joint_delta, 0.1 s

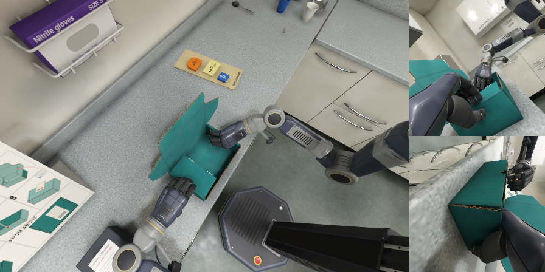R joints 16 1 -19 98 42 -59 -111, 501 -89 26, 72 -2 -69, 2 100 0, 5, tips 10 34 124, 22 54 126, 4 55 125, -12 57 121, -29 53 110. L joints 49 36 -51 61 106 -95 -96, 461 142 79, 0 -68 -74, 2 74 -68, 17, tips 15 -31 124, 21 -63 125, 4 -62 124, -12 -64 121, -28 -66 110. Torso joints 670. Base. Camera 410 200 694, 18 -37 -91, -83 -55 6

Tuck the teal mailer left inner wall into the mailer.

R503497503490515508477495t505516495i499493497m500498499r500500500l501498499 L502507476558436534555505t500503500i500497500m500498500r500498500l500497499 B500500500
